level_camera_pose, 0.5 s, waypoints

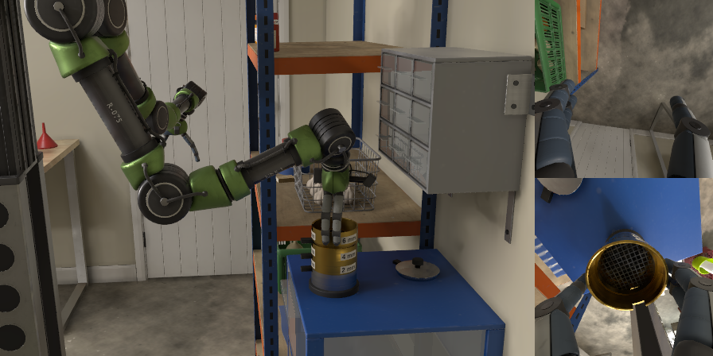R 139 441 1200, 0 100 0, -24 0 -97, 92, tips 0 -52 145, 12 57 147, -12 58 147. L -333 472 2036, 0 100 0, -99 0 -16, 126, tips 0 75 145, 12 -74 147, -12 -74 147. Base. Camera 578, 0 26 97, 100 2 0
R535610550500600500476500403092t500500500i500500500m500500500 L417618759500600500401500484126t500500500i500500500m500500500 B500500500

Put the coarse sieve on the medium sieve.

R535612550500600500476500403099t500496500i500504500m500504500
